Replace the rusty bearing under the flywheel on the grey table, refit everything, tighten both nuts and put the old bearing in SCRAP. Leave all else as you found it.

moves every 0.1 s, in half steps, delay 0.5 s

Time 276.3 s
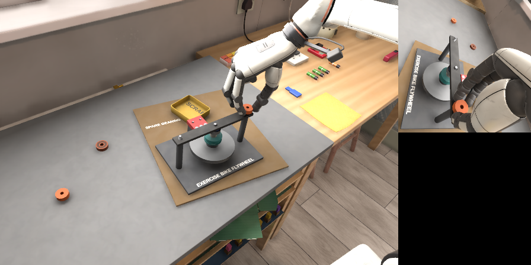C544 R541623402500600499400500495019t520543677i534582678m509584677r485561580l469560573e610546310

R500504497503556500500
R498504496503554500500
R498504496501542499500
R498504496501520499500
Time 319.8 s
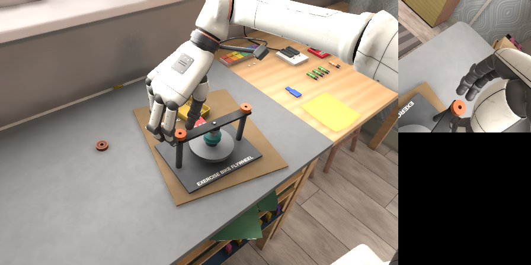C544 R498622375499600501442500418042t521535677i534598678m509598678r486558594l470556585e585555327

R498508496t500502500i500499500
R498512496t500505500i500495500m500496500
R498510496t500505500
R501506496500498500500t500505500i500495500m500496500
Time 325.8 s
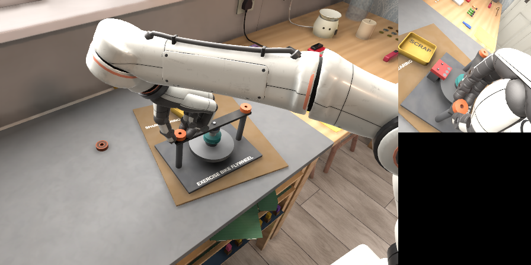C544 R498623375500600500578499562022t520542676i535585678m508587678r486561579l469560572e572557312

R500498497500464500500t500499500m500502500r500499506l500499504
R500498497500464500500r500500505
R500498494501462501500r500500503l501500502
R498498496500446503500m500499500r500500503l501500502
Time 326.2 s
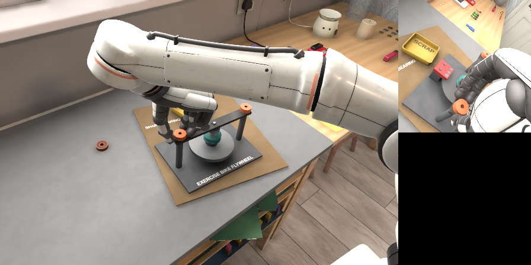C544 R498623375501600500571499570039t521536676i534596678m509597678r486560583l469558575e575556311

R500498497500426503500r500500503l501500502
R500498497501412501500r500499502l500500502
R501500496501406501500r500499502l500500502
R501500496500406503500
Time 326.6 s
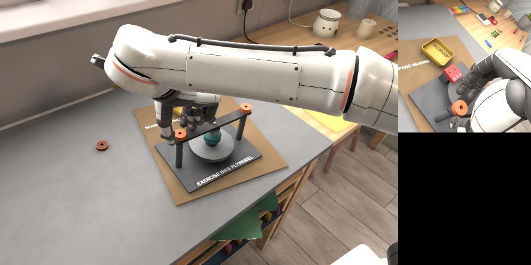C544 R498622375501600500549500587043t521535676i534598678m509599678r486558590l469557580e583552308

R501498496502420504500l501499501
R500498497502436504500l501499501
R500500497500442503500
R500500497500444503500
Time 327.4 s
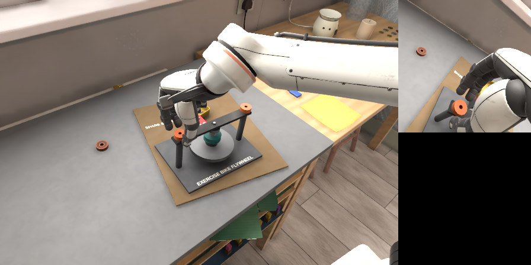C544 R498623375502600500439501579042t521535676i534599678m509598678r486557594l470556584e611545299

R500500497499450501500
R497500497499446501500
R497500497499446501500
R497500497497444500500
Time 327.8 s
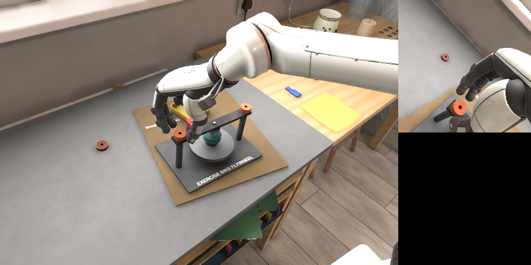C544 R498622375501600501413501549042t521535676i534599678m509598678r486557594l470556584e611545299

R500502497497438500500
R500502497497432500500
R500502497497434500500
R497502497497452500500
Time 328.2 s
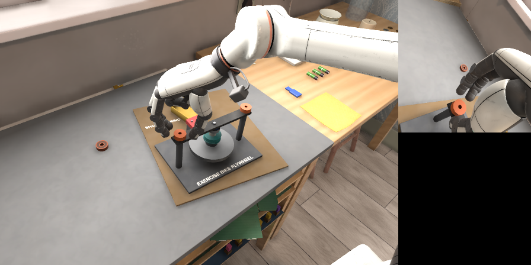C544 R498622375501600501401500512042t521535676i534599678m509598678r486557594l470556584e607546304

R497502497497474500500
R500502497499490499500
hold
R498502496499500499500
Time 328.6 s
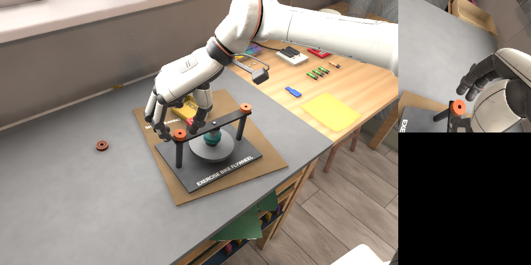C544 R498622375500600501407500464042t521535676i534599678m509598678r486557594l470556584e598548314

hold
hold
hold
R500502497i500499500
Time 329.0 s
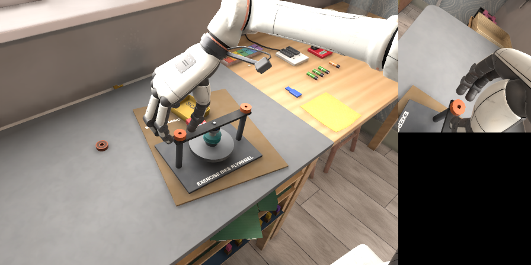C544 R498622375500600501412500453042t521535676i534599678m509598678r486557594l470556584e595550317

R500508497t500505500i500495500m500496500
R500512497
Ri500495500m500496500
Rt500504500i500495500m500496500
Ri500495500m500496500
Rt500504500i500495500m500496500
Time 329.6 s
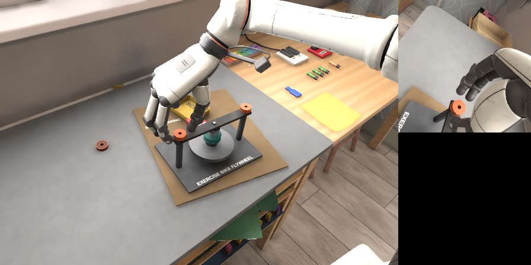C544 R498622375500600500412500453042t521535676i534598678m509598678r486557594l470556584e595550317

Rt500504500i500495500m500496500
Rt500504500i500495500m500496500
Rt500499500i500500499m500496500
Ri500500499m500496500
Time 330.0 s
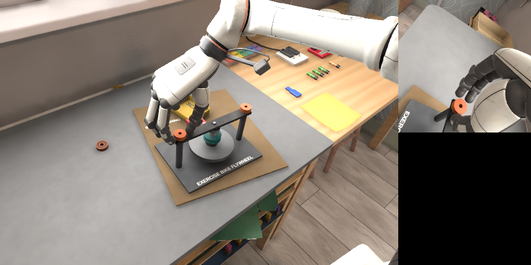C544 R498623375500600500412500453030t521541676i534591678m509593678r486557594l470556584e595550318

Rm500496500
Rm500495500
Ri499500500m500499500
Rt501513497i499495499m500496498r500500498l500500499
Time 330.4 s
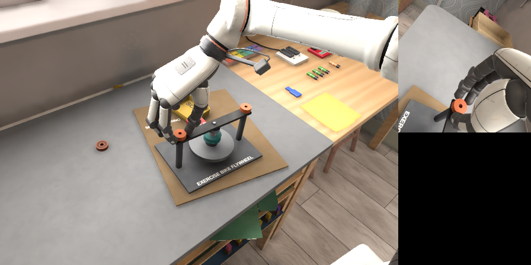C544 R498623375500600500412500453023t521543677i534587679m509587678r486557594l470556584e595550318

Rt501518495i499493498m500494496r500500496l501500496
Rt501516496i499493498r500500496l501501496
Rt502518495i498492497m500492496r500500496l501501496
Rt502521494i498490497m499490496r500500496l501501496
Rt502523493i498489497r500500496
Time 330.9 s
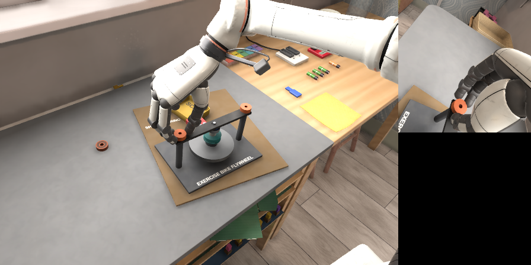C544 R498623375500600500412500453023t521541677i534588678m509584678r486557594l470556584e595550318

Rm499489496r500501496l500501497
R498502496r500501496l500501497
Rr500501496l500501497
hold
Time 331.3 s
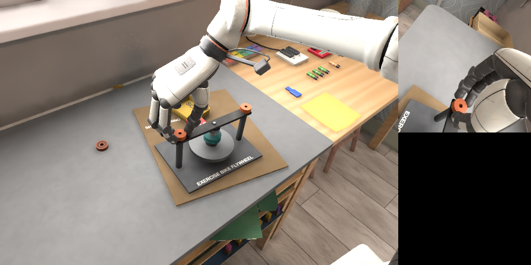C544 R498624375500600500412500453019t521545676i533587677m509583677r486557589l470557579e595550318

R500502497500508500500r499501497l500501498
R500502497500520500500
R500502497500536500500
R500502497501550499500t503525492i498488496r500502499l500501499
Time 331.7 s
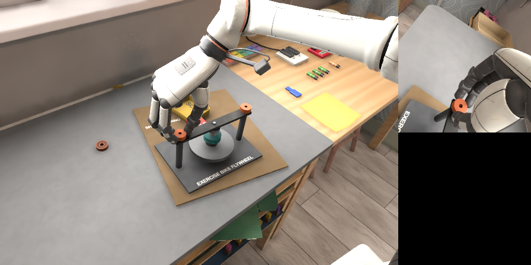C544 R498623375500600500412500453019t521545676i533587678m508582677r486558584l470558575e595550317

R501502496503558500500
R501502496503564500500t503528490i498486495m500488494r500502499
R501502496501562501500t504533488i498484494m500485493
R501502496501558501500
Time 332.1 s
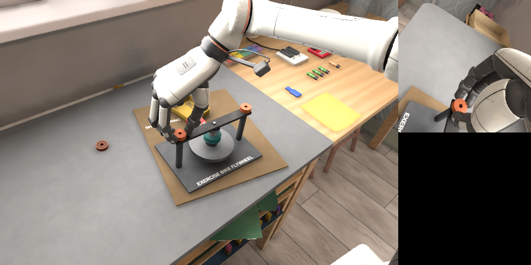C544 R498623375500600499407500463019t521545676i533587678m508582677r486558581l469559573e598548314

R500502494501554499500
R500502494503552497500
R500502494501550499500
R500502494503550500500
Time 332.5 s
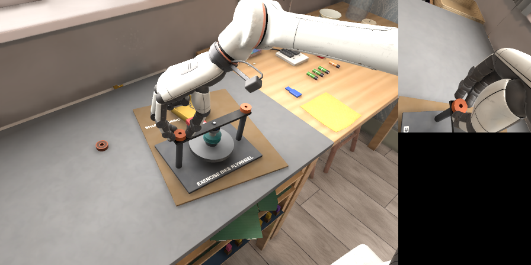C544 R498624375501600499400501507018t521545676i534587678m509583677r486560580l469560572e606546304

R500502494501550499500
R500502494501550499500
R500504494503554497500
R500504494503558497500t508533488
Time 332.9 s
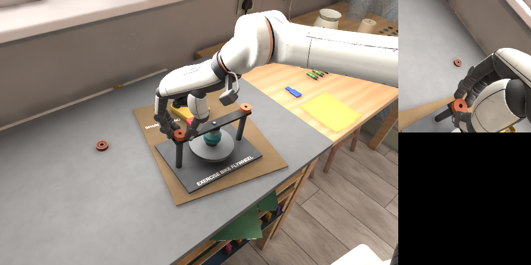C544 R498624375500600499411501546018t520545676i535586677m509583677r486560580l469560572e611545300

R501502496500562497500
R501502496500566497500
R501502496500570497500t511532488i496485495m498483492
R500502494500570497500
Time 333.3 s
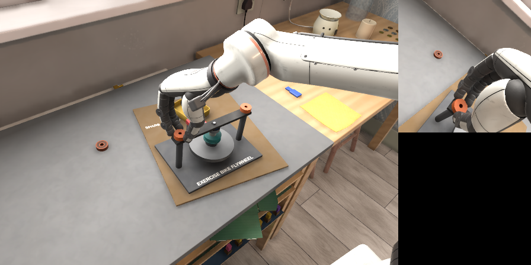C544 R498623375499600499434500575018t518546676i535586677m509584678r486560580l469560572e612545299

R500504494500570497500
R501504496500570497500
R500502494498570496500t515532489m499482492
R498502496498570496500
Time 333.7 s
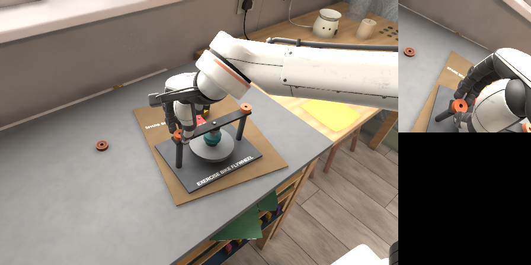C544 R498623375499600500476500597018t517546676i535585677m510585678r486560580l469560572e605546301

R498502496498566496500t518531489i496484494m500486493
R498502496497550497500
R500500497500476500500t521531489i496483494
Rt523531489
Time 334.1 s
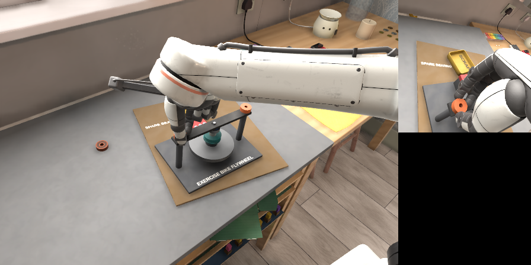C544 R499623375499600501527500596015t514547675i534586678m508582677r486560580l469560572e590549305

hold
hold
Rt519531488i495481493
R500502497500500500500
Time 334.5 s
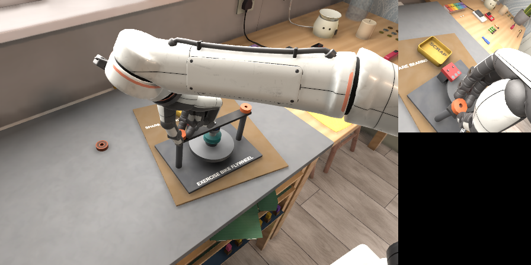C544 R498624375500600501560500580014t511548675i534585677m509582677r486560580l469560572e583551307

hold
Rt520532487i496481492m499488494
hold
R500502497500500500500
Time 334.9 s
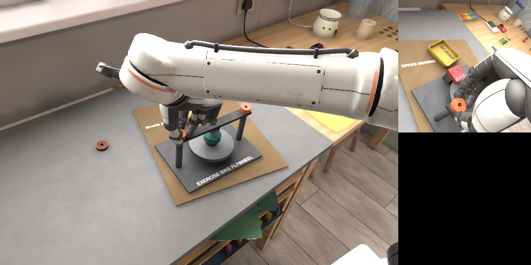C544 R499623374499600501546499589015t516547675i535587678m509580677r486561580l469560572e586550306

Rt521532487i495480492
hold
hold
R497500500500504500500t515522492i496485495m499492496
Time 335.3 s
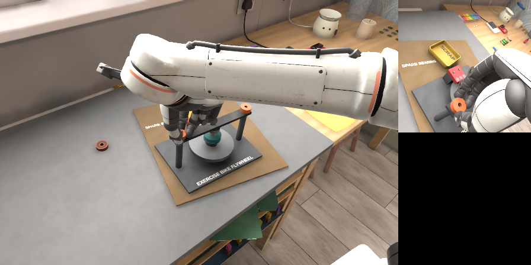C544 R499623374499600501545500590015t517548675i535587678m509580676r486561580l469560572e587550306

R497500500500506500500t505507499i499496499m500498499
Rt500499500i500501500m500501500
R497498500t501499500i500502500m500501500
R499488499t502499500i500503500m500502500
R499472499t502499500i500503500m500502500r501500500l499500500
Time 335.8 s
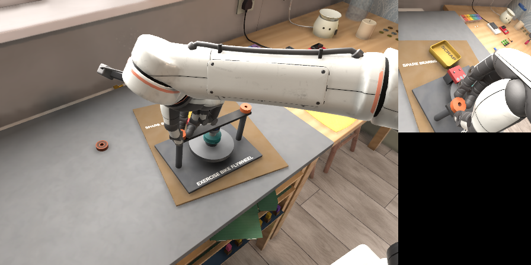C544 R499623374499600501544500590015t517547675i535587678m509580676r486561580l469560572e587550306

R503454503t503495500i500506500m500509500r501499502l500499502
R512450508499498499500t503489500i499511500m500516500r500499505l500498505
R528464517499486499500t503485501i499515500m500519501r499498505l502497508
R539484525499474499500i499510500m500514501r499498509l501498504
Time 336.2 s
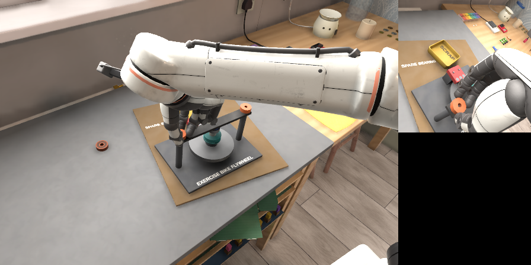C544 R499623375499600501546500589020t516544676i535589678m509582677r486561580l469560572e587550306

R551496533500466500500i499504500l502497505
R558502537503464500500t501498500r500499506l501498504
R563504538503464500500l501499505
R561504540503462500500r500500503l500500502
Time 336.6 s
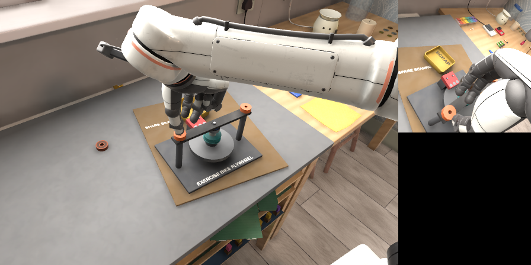C544 R502613377499600500542500591043t520535676i534601678m509597677r486559584l469558577e590549306

R561504540501464501500l500501502
R561504540501464501500
R563504541503464500500
R561502540503464500500
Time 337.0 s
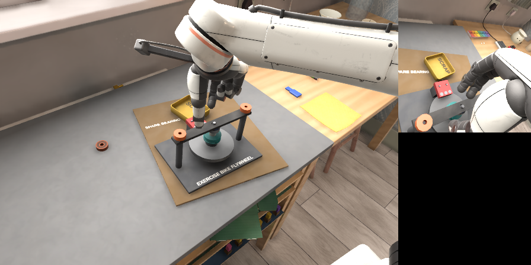C544 R514613386500600500516500599054t521529676i533605678m509604678r486557592l470555583e605546302

R560504538503466500500
R554504536504468501500
R539502525501478501500
R525502514501486501500
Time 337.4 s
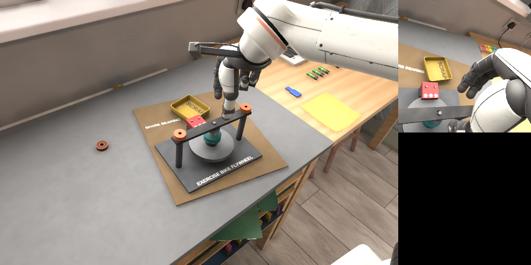C544 R527614395500600499488501599055t521529676i533605678m509604678r486557594l470556585e617545295

hold
R501502499
hold
hold
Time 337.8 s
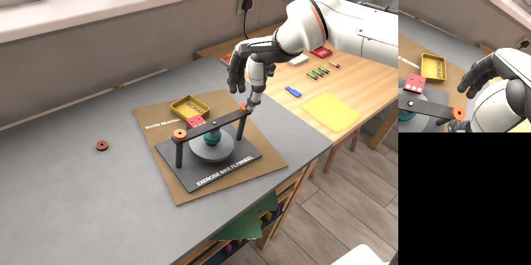C544 R539614403500600499466501594055t521529676i533605678m509604678r486557594l470556585e620546290

hold
hold
R497500494
hold
hold
